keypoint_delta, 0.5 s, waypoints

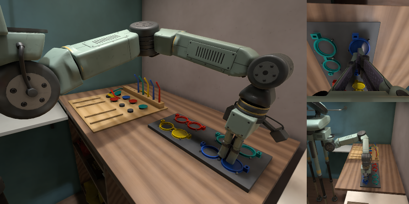R 218 298 360, -10 99 12, -76 0 -65, 0. Base. Camera 1135, 1 37 93, 100 -3 0

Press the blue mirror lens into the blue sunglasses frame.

R490474513525499529464498477 B500500500
